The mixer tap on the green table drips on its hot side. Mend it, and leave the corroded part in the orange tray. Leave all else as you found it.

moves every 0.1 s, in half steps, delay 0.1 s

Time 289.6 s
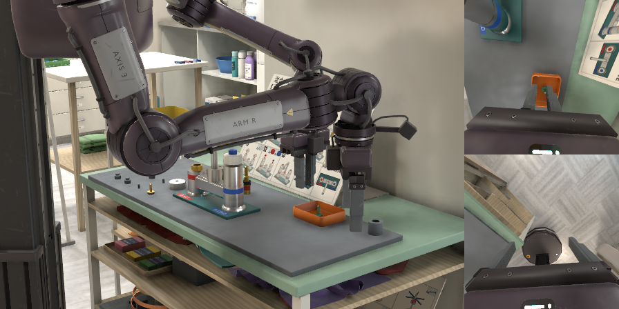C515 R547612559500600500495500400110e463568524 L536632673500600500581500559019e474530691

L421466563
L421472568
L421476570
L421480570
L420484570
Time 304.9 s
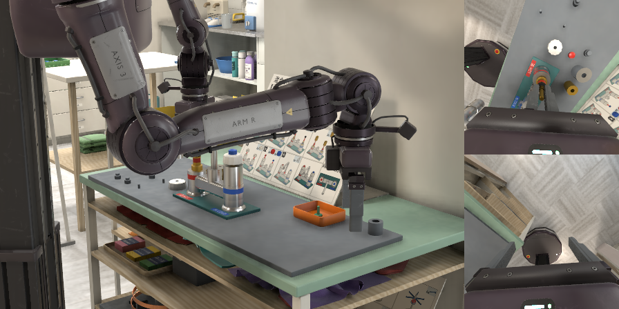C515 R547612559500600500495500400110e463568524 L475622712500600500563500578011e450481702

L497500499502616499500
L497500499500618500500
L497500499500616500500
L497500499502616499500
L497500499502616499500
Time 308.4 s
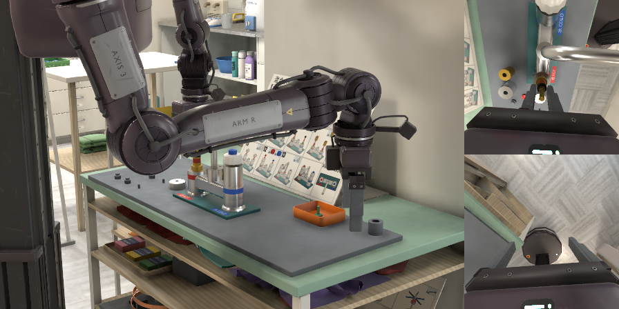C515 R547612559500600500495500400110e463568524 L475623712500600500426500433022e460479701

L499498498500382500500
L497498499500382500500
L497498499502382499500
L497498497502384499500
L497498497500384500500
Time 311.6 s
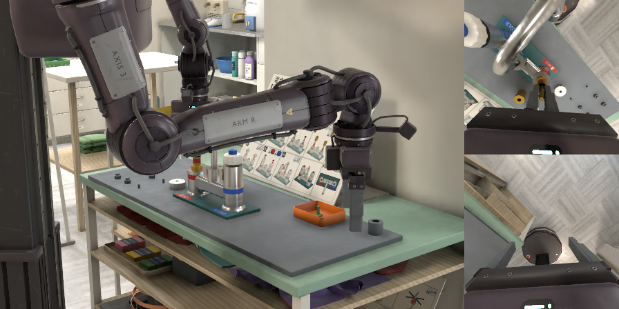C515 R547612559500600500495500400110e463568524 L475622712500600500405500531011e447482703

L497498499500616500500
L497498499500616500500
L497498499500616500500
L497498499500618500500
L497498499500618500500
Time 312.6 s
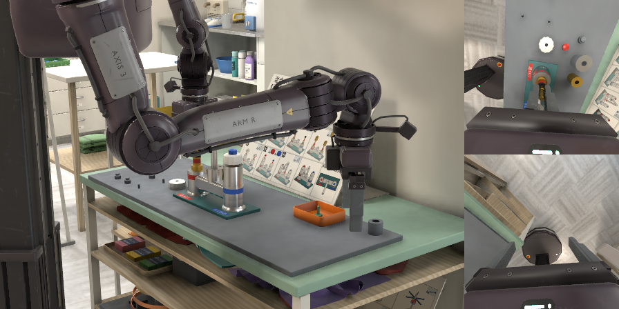C515 R547612559500600500495500400110e463568524 L475622712500600500582500557011e452481702

L497498497500618500500
L497498497500616500500e504502500
L497498497500616500500
L497498497500618500500
L497498497500618500500
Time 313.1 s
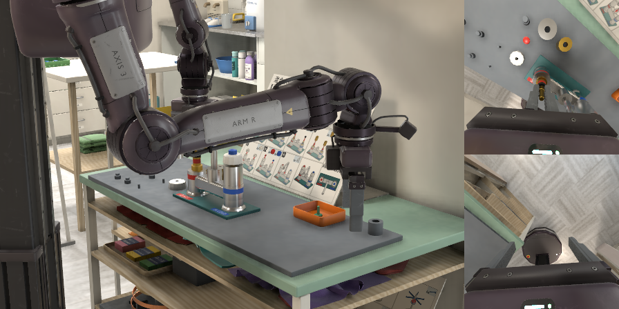C515 R547612559500600500495500400110e463568524 L475623712500600500587500451011e454480702

L497498497500618500500
L497498497500618500500
L497498497500616500500
L497498497500616500500
L497498499500618500500
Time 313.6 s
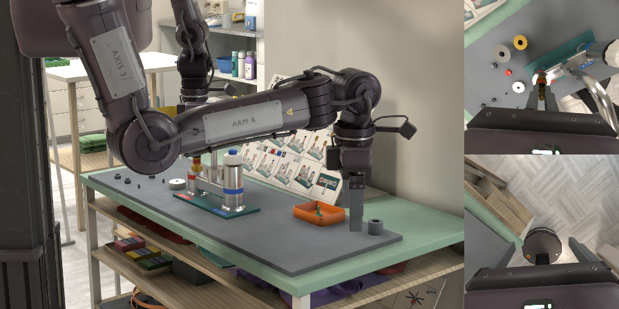C515 R547612559500600500495500400110e463568524 L475623712500600500493500400011e457479702

L497498499500618500500
L497498499500618500500
L497498499500618500500
L497498499500610500511
L497498499500568500500
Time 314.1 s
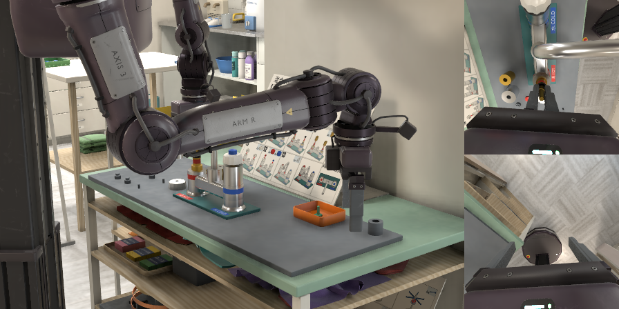C515 R547612559500600500495500400110e463568524 L475623712500600500407500462011e461479701

hold
hold
L498498496500492500500
L498498496500450500500
L499498498500406500500
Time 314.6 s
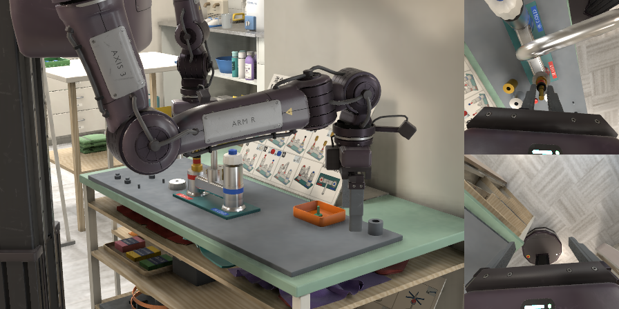C515 R547612559500600500495500400110e463568524 L474623712500600500403500474022e463478701

L497498499502386499500
L497498497502382499500
L498498496500382500500
L497498499500384500500
L497498499500384500500
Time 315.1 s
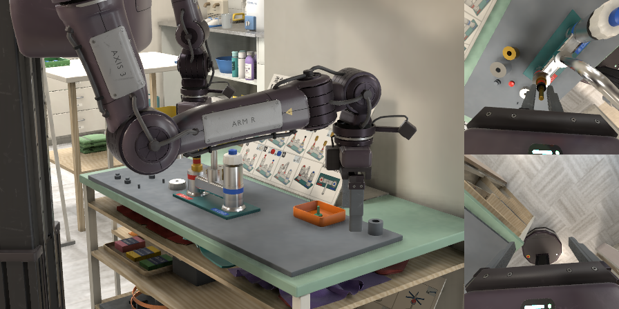C515 R547612559500600500495500400110e463568524 L475623712500600500478500403022e458479701

L499498498500382500500
L499498498502382499500
L497498497502382499500
L497498497499382498500
L499498498499384498500
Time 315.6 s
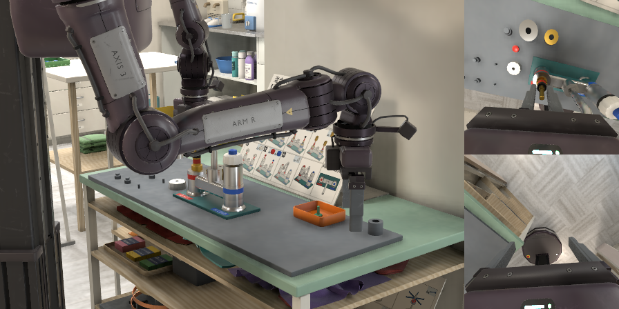C515 R547612559500600500495500400110e463568524 L475623712500600500578500438022e455480702

L499498498500384500500
L497498499501382502500
L497498499500382500500
L497498499502382499500
L497498497500382500500
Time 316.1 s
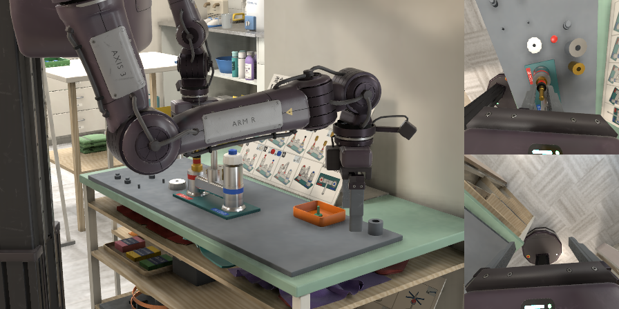C515 R547612559500600500495500400110e463568524 L475623712500600500590500543022e452481702

L498498496500382500500
L497498499500384500500
L497498499500384500500
L497498499500382500500
L499498498500382500500
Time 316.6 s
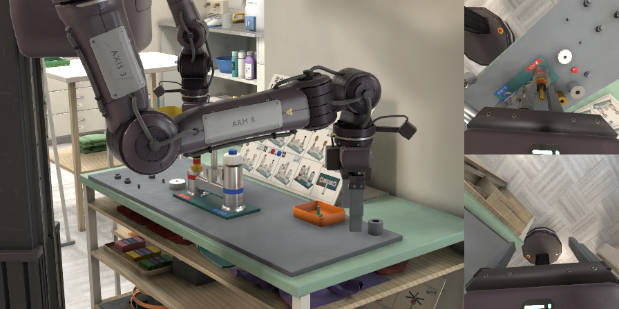C515 R547612559500600500495500400110e463568524 L475623712500600500501500600022e450482703

L499498498500382500500
L497498497500382500500
L498498496502384499500
L497498497500392500478
L497498497499432498500
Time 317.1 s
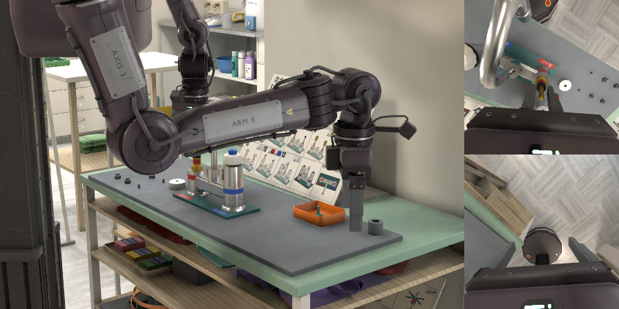C515 R547612559500600500495500400110e463568524 L475623712499600500411499545022e448482703

L497498499
L499498498
L499498498500500500500
hold
hold
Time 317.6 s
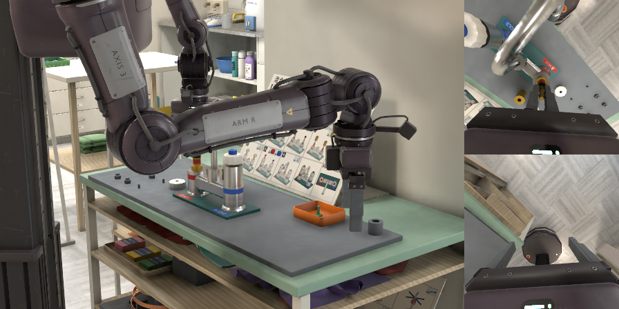C515 R547612559500600500495500400110e463568524 L475623712500600500403500526011e447482703

hold
L497498497500550500500
L497498497500600500500
L497498499501616502500
L497500499501616502500
L497498499500616500500
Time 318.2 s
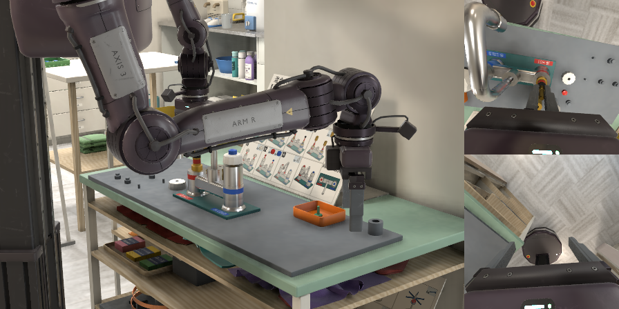C515 R547612559500600500495500400110e463568524 L475623712500600500443500583011e448482703

L497498499500618500500
L497500499500618500500
L497500499502618499500
L497498499502616499500e504504500
L497498499500618500500
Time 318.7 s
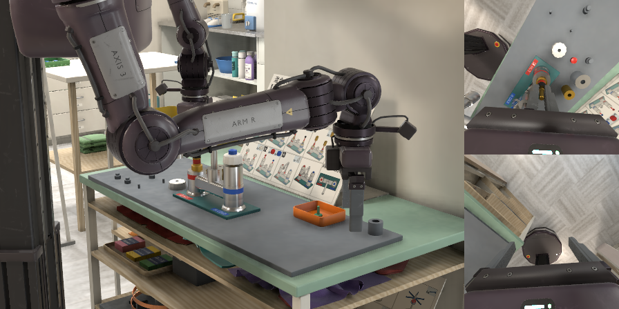C515 R547612559500600500495500400110e463568524 L475623712500600500550500587011e451481703

L497498499500618500500
L497500499500618500500
L497498499500616500500
L497498497500618500500
L497498497500618500500
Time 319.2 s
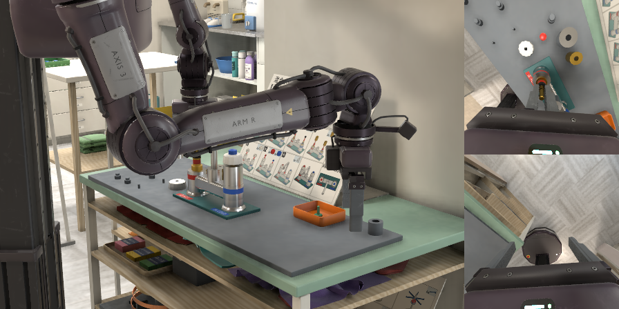C515 R547612559500600500495500400110e463568524 L475623712500600500600500493011e453481702

L497498497500616500500
L497498497500618500500
L497498499500618500500
L497498499500616500500
L497498497500618500500
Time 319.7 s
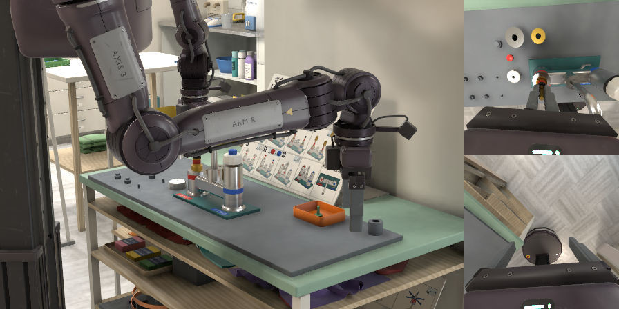C515 R547612559500600500495500400110e463568524 L475623712500600500537500407011e456480702

L497498497500618500500
L497500497500618500500
L497500497500618500500
L497500499500618500500e506502499
L497500499500616500500
